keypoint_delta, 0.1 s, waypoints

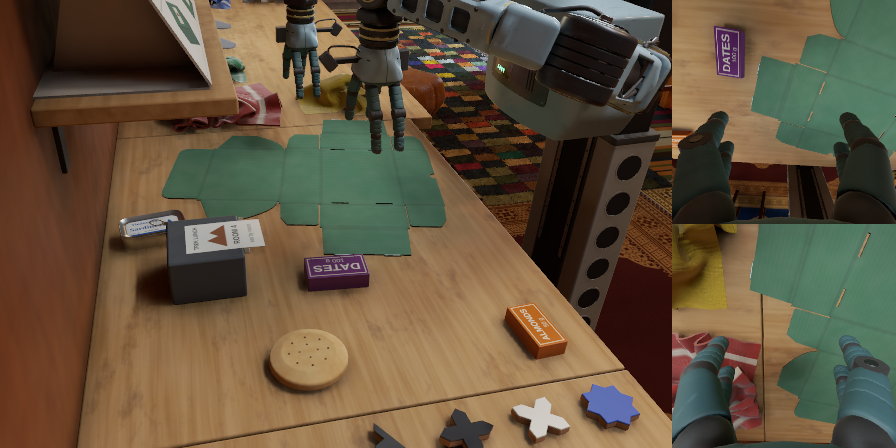R -65 471 1337, 0 100 0, 29 0 -96, 112, tips 19 -66 131, 19 66 131, -19 66 131, -19 -66 131. L 71 398 927, 0 100 0, -29 0 96, 112, tips 19 66 131, 19 -66 131, -19 -66 131, -19 66 131. Base. Camera 1396, 2 53 85, 100 -3 0

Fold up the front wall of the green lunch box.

R500500500500501500500501500 L500500500 B492534402
